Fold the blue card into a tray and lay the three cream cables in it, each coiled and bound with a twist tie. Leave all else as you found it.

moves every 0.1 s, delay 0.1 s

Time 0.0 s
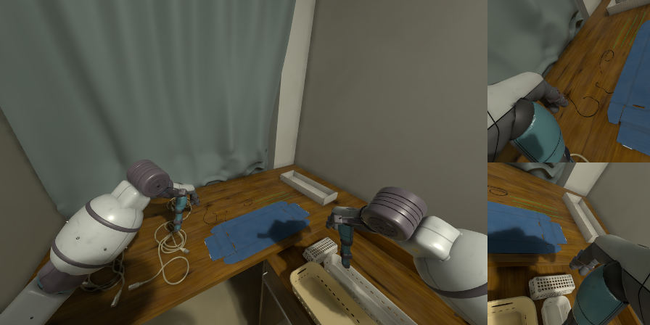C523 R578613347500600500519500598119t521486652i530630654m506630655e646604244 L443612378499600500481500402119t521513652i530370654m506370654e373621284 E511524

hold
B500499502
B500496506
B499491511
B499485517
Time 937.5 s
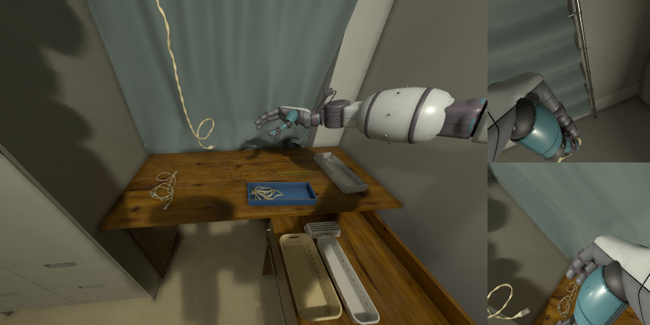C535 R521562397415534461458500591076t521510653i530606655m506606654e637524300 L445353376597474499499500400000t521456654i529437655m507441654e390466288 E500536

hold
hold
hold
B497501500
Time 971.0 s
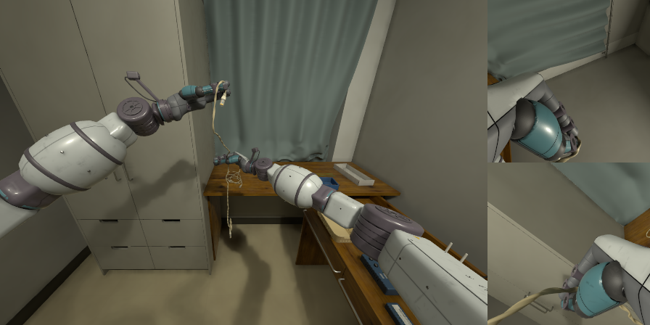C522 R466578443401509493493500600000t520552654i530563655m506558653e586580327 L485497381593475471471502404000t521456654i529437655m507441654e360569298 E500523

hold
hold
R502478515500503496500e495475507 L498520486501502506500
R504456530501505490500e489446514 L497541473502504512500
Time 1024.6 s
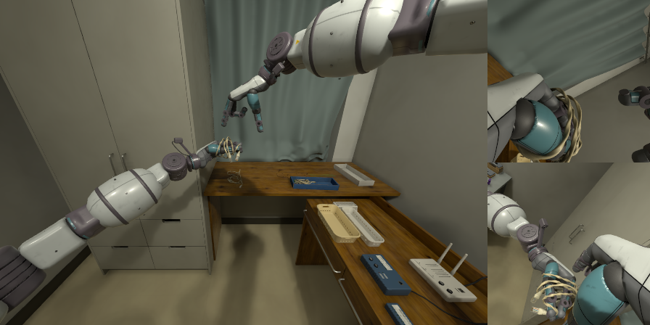C522 R501525403492598516403489523080t521489653i521625654m508554593e596478302 L493552411599489491491500400000t523456655i531436655m506443653e373589302 E500523

R553493505518466511500t500512500i500489500
R548494505520468513500t500509500i500490500
R541496503522470514500t500509500i500490500e532546504
R536497502524473515500t500510500i500489500
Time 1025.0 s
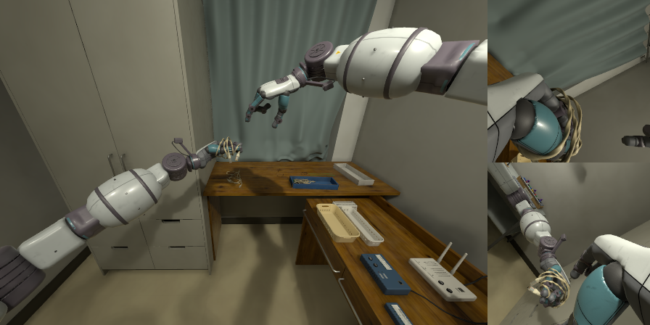C522 R519521405466588533407475472058t521503654i521610655m508554593e614499305 L493552411599490491490500400000t523456655i531436655m506443653e371589302 E500523

R534499502525476517500t500510500i500489500
R533502503527479519500t500510500i500489500 L500499500
R530505504529482520500t500509500i500494500 L502498500
R523508503530486521500t500509500i500495500 L502493500500500499500
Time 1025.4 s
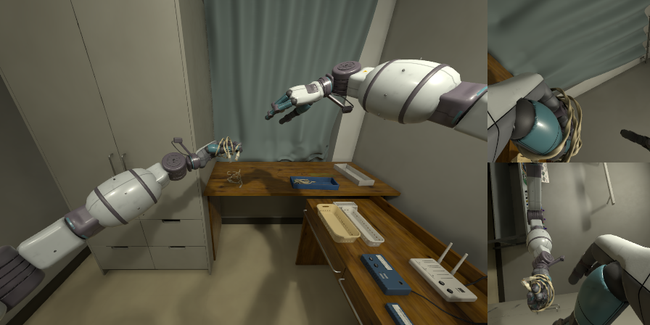C522 R532520406435560546429474434040t521515654i521596655m508554593e627517305 L493551411599490491490500400000t523456655i531436655m506443653e371589302 E500523

R516509501531490521500t500498500i500499500 L501488500500500497500
R509510500532494522500t500503499i501492499m500500499e519547491 L501482499500500496500
R505512500533498522500t500500499i500499500m501500500 L502479499499500496500
R499514500534502521500t500505500i500498500 L503476499499500496500
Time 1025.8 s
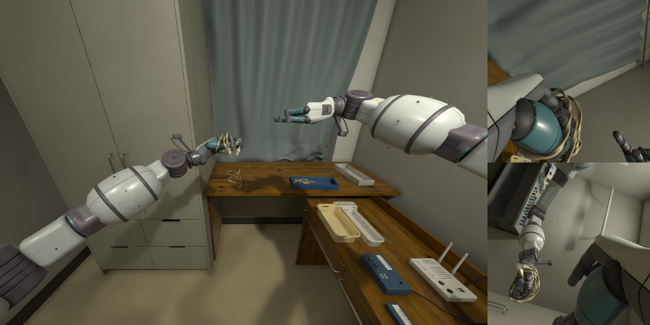C522 R537521407418521553444487418035t521518654i522593655m508554593e635537302 L494547411599486491491500400000t523456655i531436655m506443653e372588302 E500523

R494517500534506520500t500500501m500500501 L503477499500500495500
R487519499533510519500t501508499i501492499m500500499 L503477499500500495500
R481520498533514518500t500501500i500499500m499500500 L503477500499500495500e502490505
R474521498532517515500t500503500i500499500 L503475499499500495500e501488505
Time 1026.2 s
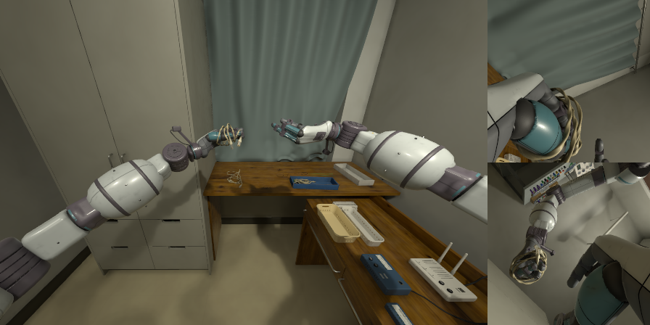C522 R534526407426465557436513425027t522524653i522588654m509554592e639559298 L495535411597479491491500400000t523456655i531436655m506443653e373585304 E500523

R469522497532520513500i499504501m500500501 L503475499500500495500e502491505
R462525497531523510500 L503478499500500495500e503494505
R458526498529525508500 L502477500500500495500e503493505
R454526497527526505500 L502480499e502493504
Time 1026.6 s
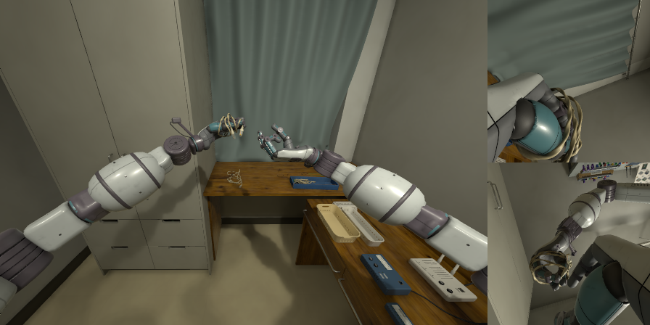C522 R524533406448433552417528452027t522525653i522591655m509554593e635584296 L496526410596473491491500400000t523456655i531436655m506443653e374581307 E500523

R451527496525527503500 L501487499499500498500
R451524496523526500500 L500492499
R452520497519524499500 L500496500500500499500
R460511498514519499500
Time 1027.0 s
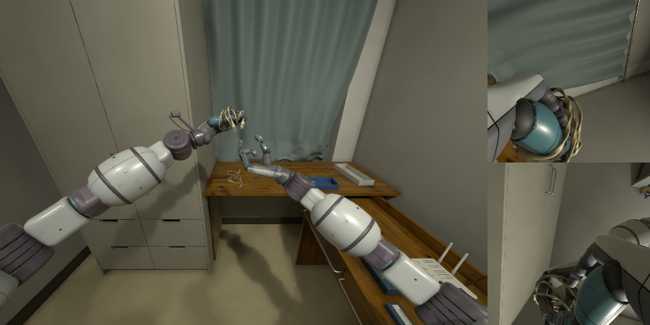C522 R504543404468412537406535503028t522525653i522591655m509554593e616612296 L497520410595470491490500400000t523456655i531436655m506443653e374579308 E500523

R469502500509514499500
R480490502505507499500
R487485503502502500500
R494488502
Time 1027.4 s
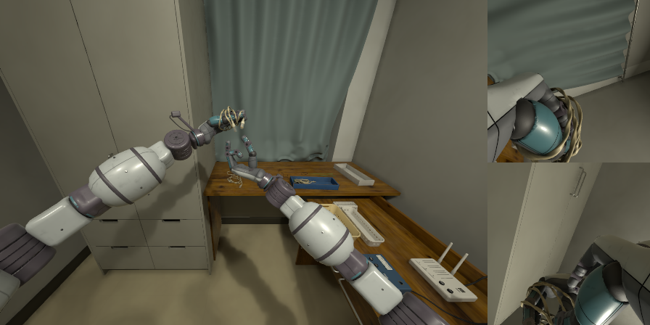C522 R493542404473409530409535522028t522525653i522591655m509554593e599624298 L497520410595469491490500400000t523456655i531436655m506443653e375579308 E500523

R497496501499500500500
hold
hold
hold
hold
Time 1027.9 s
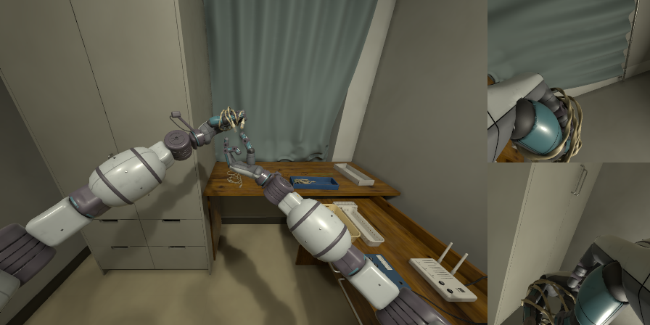C522 R491540405473409531409534522028t522525653i522591655m509554593e598623300 L497520410595469491490500400000t523456655i531436655m506443653e375579308 E500523

R494501498501500508500t500505500i501495500
R489503496502500516500t500506499i501493499m500500499
R485506495501500519500t500502500i500497500m500501500e428547482
R486503495502501520500t500502500i500497500m500501500e427539481 L497499500
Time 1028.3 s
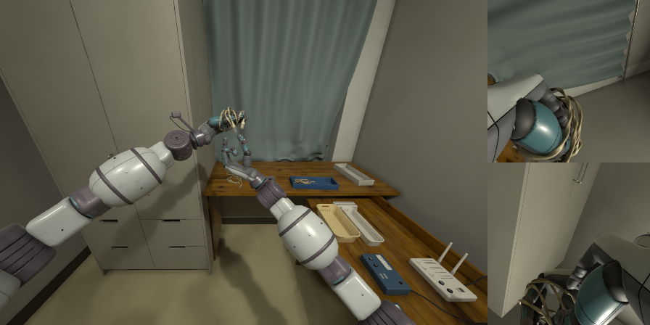C522 R489541404482406529406525522022t522528653i522588655m509554593e586631297 L497520410595469491490500400000t523456655i531436655m506443653e374579308 E500523

R487503495502501520500t500508498i501491498m500500498e423532480
R488505495502501520500t500501500i500499500m500499500
R489502495502500519500m500500501
R488500495501500517500i499505501e440509485
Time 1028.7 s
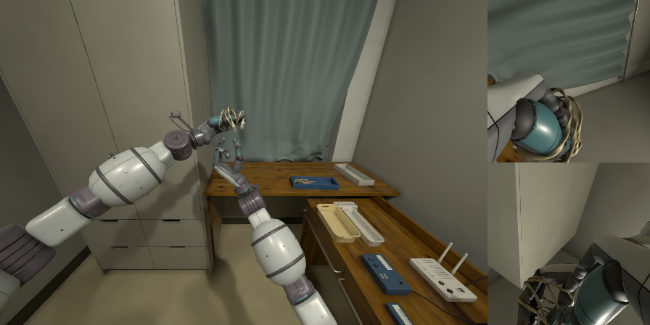C522 R485542402512404526403494523015t522533652i523582654m509554592e557644290 L497520410595469491490500400000t523456655i531436655m506443653e375579308 E500523

R490497497500500513500e460503493
R494491499500501508500e476498499
R497488501500501504500e492495506
R498486501e502493510
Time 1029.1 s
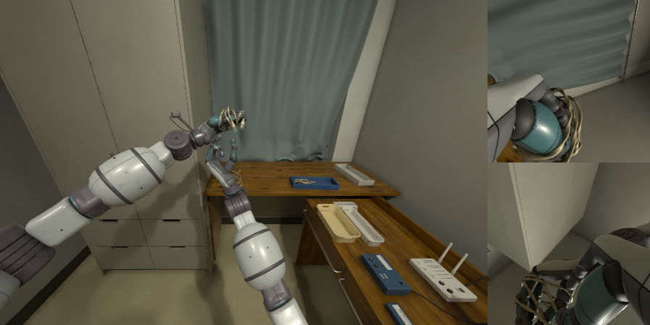C522 R482540401527407526405479523020t521530653i522586655m509555593e540646286 L497520410595469491490500400000t523456655i531436655m506443653e375579308 E500523

R499490500 Lt500479493i498513495
R499494500 Lt501476492i498515494m500503498
Lt501473490i498517493m500504497
Lt502470489i499519492m500504497
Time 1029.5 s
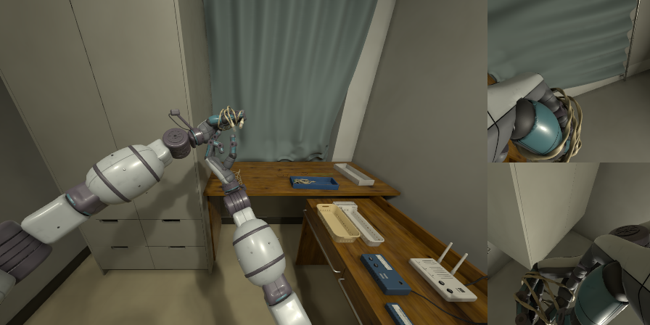C522 R482537401527407525405479524020t521530653i522586655m509554592e541645289 L496520410595471491490499401000t522456655i529437655m506443653e374577308 E500523

Rm499501501 Lt503468487i500521491m501505497
Lt504465485i500522490m501506496
hold
hold
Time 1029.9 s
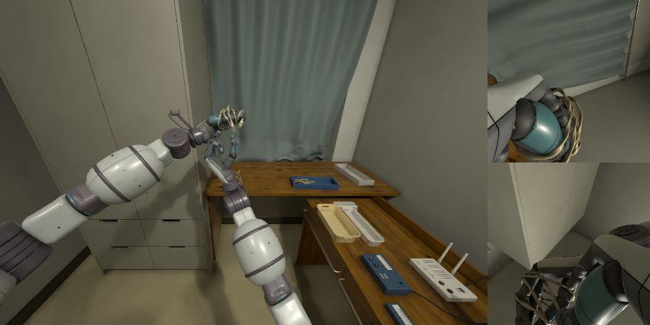C522 R482537401527407526405479523020t521530653i522586655m508554592e541644289 L496519410595471490490499401000t522455654i529435655m506443653e374577308 E500523

Rm500501502
hold
R499497501
R501495504e503495506
R503493506e508493509
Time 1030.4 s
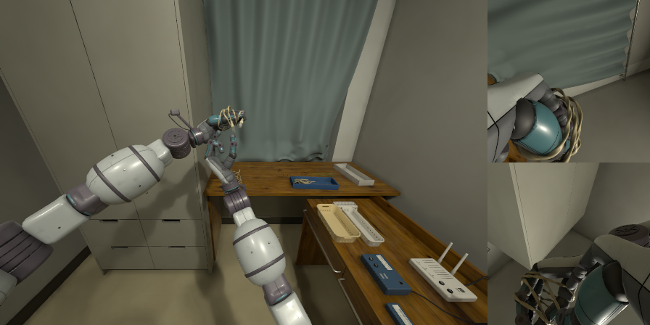C522 R482537401527407526405479523020t521530653i522586655m508554593e541644289 L496519410595471490490499401000t522454654i529435655m506443653e374577308 E500523

R506493506500500499500m500502501e512493510
R507494506500500498500e514494509
R509494506500500498500m500501500
R510494506499500497500m500499499
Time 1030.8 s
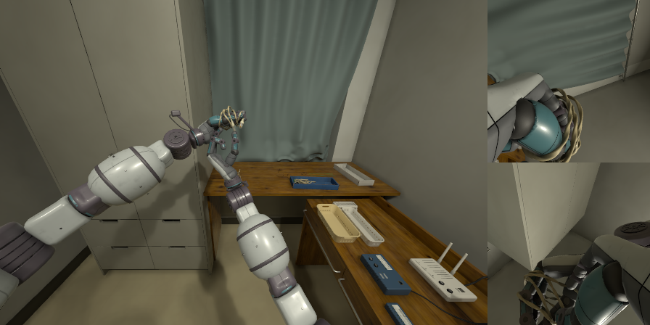C522 R484535404526407525405480523021t521530653i522586655m508555594e546642293 L497520410595470490490500401000t522454654i529435655m506443653e375579308 E500523

R511494506499500495500
R511494506499500493500
R511494507499500492500
R509495506499500494500
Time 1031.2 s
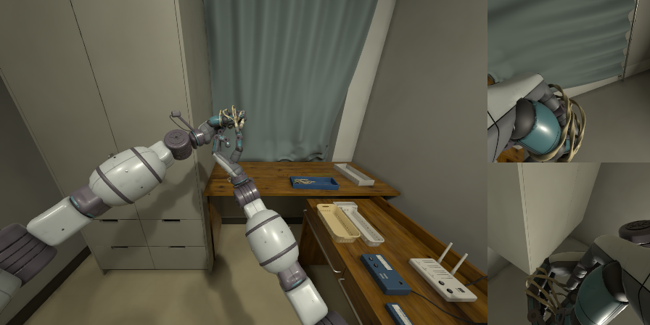C522 R487532406519405526404487523020t521530653i522587655m508555593e555639296 L497520410595470490490500401000t522454654i529435655m506443653e375579308 E500523

hold
R502499502
hold
Ri500498500
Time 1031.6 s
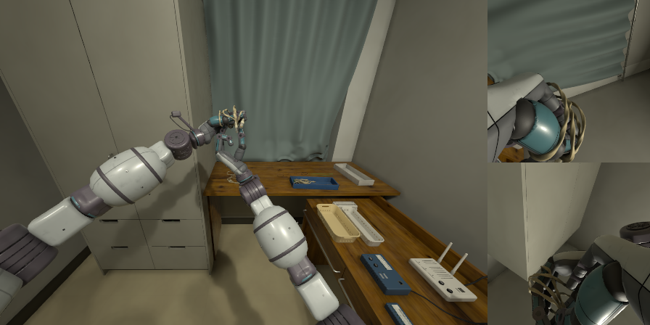C522 R489532407514405527403492523021t521530653i522588655m508555593e561637298 L497520410595470490490500401000t522454654i529435655m506443653e375580309 E500523

hold
Ri501497499
hold
Ri501497499
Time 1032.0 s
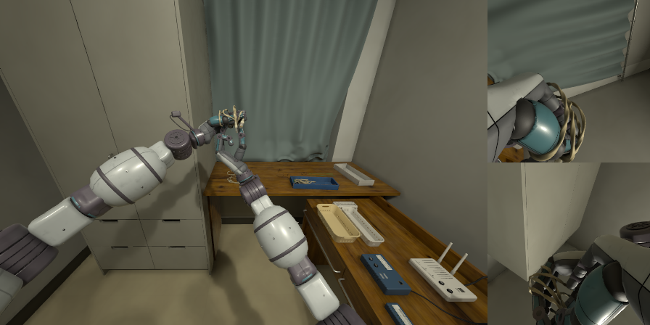C522 R489531407514405527403492522021t521530653i522588655m508554593e561637298 L497520410595470490489500401000t522454654i529435655m506443653e376580309 E500523

Rt500499500i500498500
R500499504501498496500t500498500i500499500
R500499507504494490500
R502497509504493486500t500499500
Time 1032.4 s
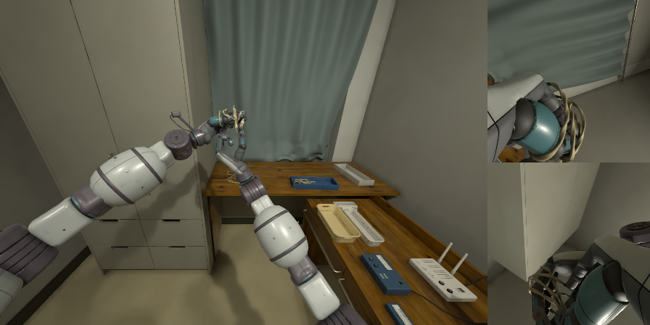C522 R489532407513405527403493522021t521530653i522587654m508554593e564636299 L497520410595469490489500401000t522454654i529435655m506443653e376580309 E500523

R503495508502495484500
R502492506500498482500
R501490504498500482500i500500501
R502491503498501486500
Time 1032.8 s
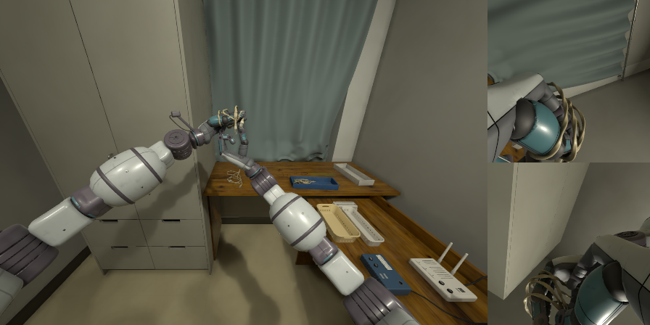C522 R488530409489403523402514513022t521528653i522586654m508554593e584621307 L497520410595470490489500401000t522454654i529435656m506443653e375580308 E500523

Ri500502500
hold
hold
hold
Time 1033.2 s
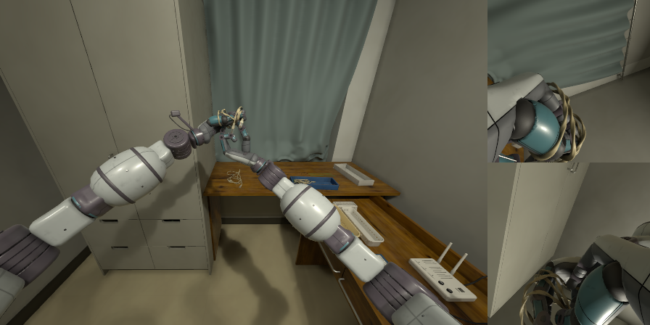C522 R488528409477406524404526513022t522528653i522587654m508554593e594613309 L497520411595470489489501401000t522454654i529435656m506443653e376581309 E500523

Ri500502501
hold
hold
Rt499499500
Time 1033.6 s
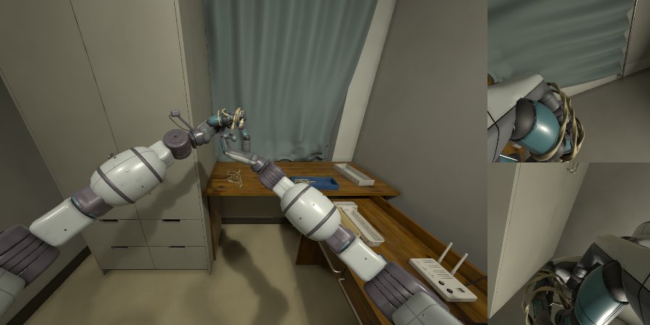C522 R488528409477406524404527513022t522528653i522587655m508554593e594613309 L497520411595470489488501401000t522454654i529435656m506443653e376581309 E500523

Ri500502500
Rt499501500i500500501
R501498502500501503500i500499500
R501498502500501505500t500503500i500498500
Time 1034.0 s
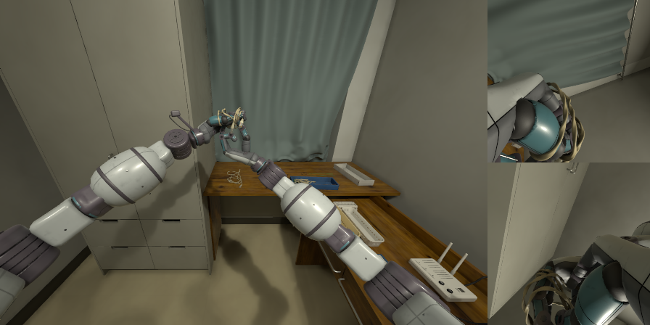C522 R488528409477406524404527513023t521528653i522587655m508554593e594612309 L497520410595470489488501401000t522454654i529435656m506443653e376581309 E500523

R500498502500501506500t500506499i501493498m500500499
R501498502500502505500t501513498i502488498m500500496
R501498502500502505500t502518496i503482496
R502497502500502504500t501516496m500500496
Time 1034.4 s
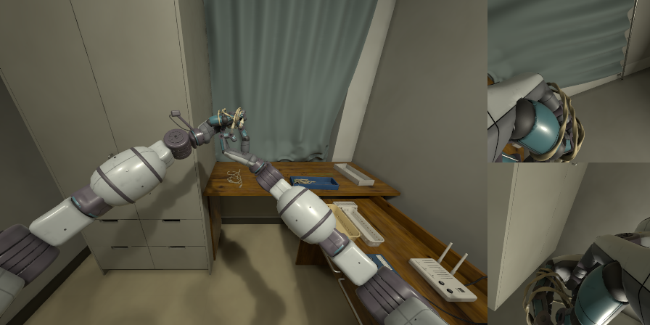C522 R488528409483404523403520513017t522532653i523584654m508554591e589617308 L497520410595470489488500401000t522454654i529435656m506443653e376580309 E500523

R503497503500501503500t501513496i502485496m500500496
R503497503t501511497m500500496
R503497503i502487497m500500496
R503497504t500510498m500500496
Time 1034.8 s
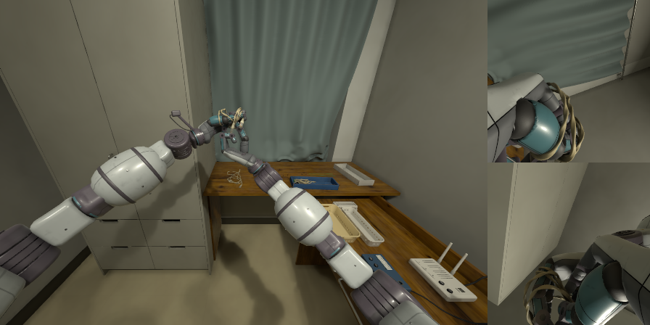C522 R488528409486404523402517513004t522541651i524577653m508554586e587619308 L497520410595470489488501401000t522454654i529435656m506443653e376581309 E500523

R503497504t500510498i502487497m500500496
R503498503t501510497i502488496m500500496
R503498503t501510497i502487496m500501497
R504497503t501510497
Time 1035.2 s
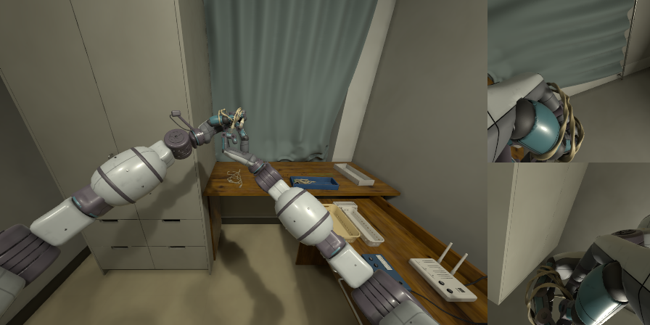C522 R489527409486404523402517513000t522544651i524574653m509555581e587619308 L497520410595470489488501401000t522454654i529435656m506443653e376581309 E500523

R504497503499502500500m500501499
R504497503i502487496
R504497503500501499500t501509497
R504497504
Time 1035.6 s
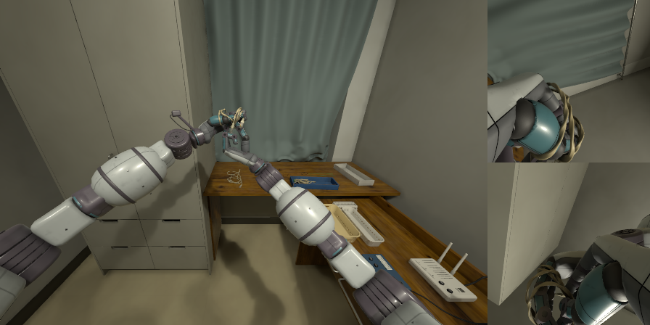C522 R489527409486404523402518513000t522546651i524574654m509556579e588618308 L497519410595470489488501401000t522454654i529435656m506443653e376581309 E500523

R505497504i502486496
R505498504499502500500
R505497504499502499500t500509498
Ri503485495
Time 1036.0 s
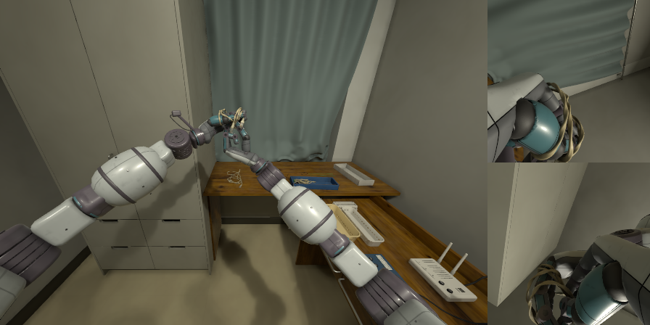C522 R490527409484404523403519512000t522547650i524574654m509556579e590617308 L497520410595470489488501401000t522454654i529435656m506443653e376581309 E500523

Rt501509498i503484495
R502498502
Rt501509497
Ri502488496
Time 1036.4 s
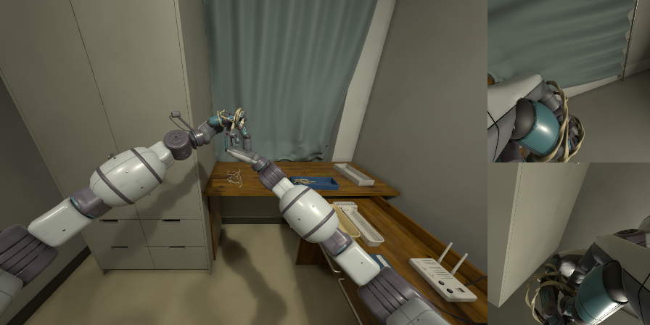C522 R491526410484404524403520513000t522549651i525570653m509556579e591616308 L497520410595470490489500401000t522454654i529435655m506443653e375580308 E500523

hold
hold
Ri502487495
Rt501510497
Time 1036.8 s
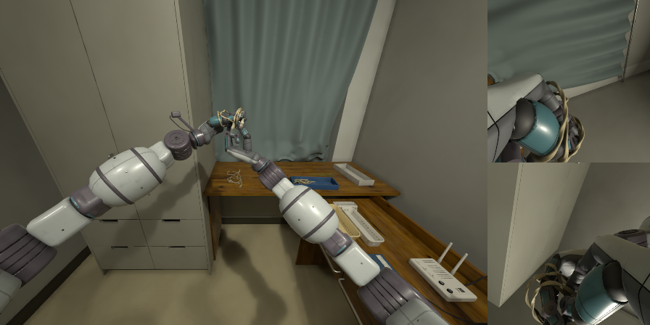C522 R491526410484404524403520514000t522549651i525570654m509556579e591617308 L497520410595469490490500401000t522454654i529435655m506443653e375580308 E500523

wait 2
R501503500
R502505500
R502507499e504501498
R502507499
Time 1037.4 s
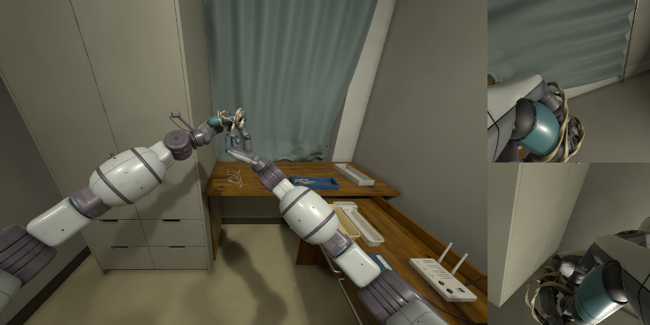C522 R492527410484404524403520514000t522549651i525570653m509556579e591617308 L497520410595469491490500400000t522454654i529435655m506443653e375580308 E500523

R503508499
R503508500
R503509500
R503509500
